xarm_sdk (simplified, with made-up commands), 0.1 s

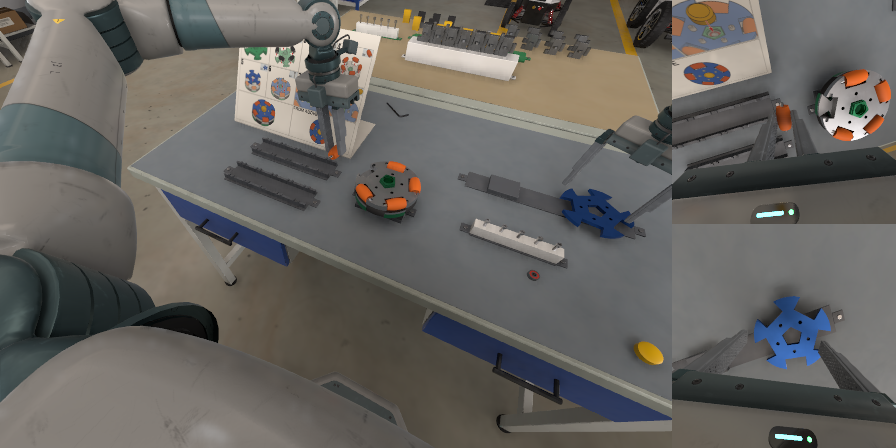R 775 -308 58, 0 0 -100, -48 -87 0, 128. L 623 288 94, -1 -15 -99, -11 -98 15, 25. Base. Camera 122 34 525, 54 27 -80, 45 -89 0
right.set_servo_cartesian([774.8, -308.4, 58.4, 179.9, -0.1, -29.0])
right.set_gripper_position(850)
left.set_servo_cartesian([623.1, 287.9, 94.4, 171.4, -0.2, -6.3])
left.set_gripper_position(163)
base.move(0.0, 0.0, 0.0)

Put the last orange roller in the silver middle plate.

right.set_servo_cartesian([775.0, -308.6, 57.8, 179.9, -0.1, -29.0])
left.set_servo_cartesian([615.2, 229.7, 114.7, 162.7, 0.0, -12.7])
left.set_gripper_position(0)
